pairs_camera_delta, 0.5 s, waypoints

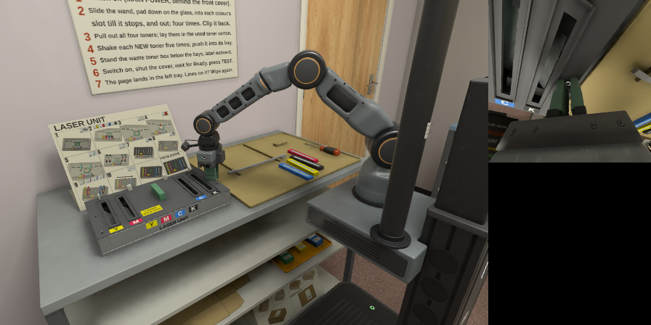R -110 45 954, 4 91 41, 28 -40 87, 8. Base. Camera 495, -4 -91 -40

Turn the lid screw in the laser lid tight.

position x=-5 y=+5 z=-5 rotation rx=+1.4 ry=+33.6 rz=+14.7 grip=-8 | base forward=+0 left=+0 turn_left=+0.0
